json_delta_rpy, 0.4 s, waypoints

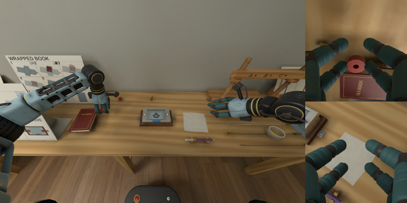R 442 -287 981, 62 35 -71, 50 -87 1, 24, tips 19 -20 131, 19 20 131, -19 20 131, -19 -20 131. L 499 272 893, -2 12 -99, -99 -14 0, 19, tips 19 17 131, 19 -18 131, -19 -20 132, -19 20 132. Base. Head 0 46. Camera 133 0 1336, 69 0 -72, 0 -100 0

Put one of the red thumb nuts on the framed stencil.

{"right": {"position": {"x": 0.2, "y": -0.7, "z": -0.3}, "thumb": {"thumb_x": 0.0, "thumb_y": 0.2, "thumb_z": 0.0}, "index": {"index_x": 0.0, "index_y": 0.1, "index_z": 0.0}, "middle": {"middle_x": 0.0, "middle_y": 0.2, "middle_z": 0.1}, "ring": {"ring_x": 0.0, "ring_y": -0.6, "ring_z": -0.2}}, "left": {"position": {"x": 0.0, "y": -167.8, "z": 36.9}, "rotation": {"roll": 0.0, "pitch": -0.5, "yaw": 25.6}, "thumb": {"thumb_x": -0.1, "thumb_y": 0.0, "thumb_z": -0.1}, "index": {"index_x": 0.0, "index_y": -0.2, "index_z": -0.3}, "middle": {"middle_x": 0.0, "middle_y": 11.1, "middle_z": -4.0}, "ring": {"ring_x": 0.0, "ring_y": -11.1, "ring_z": -4.1}}, "base": {"forward": -0.1, "left": 0.1, "turn_left": 0.0}}
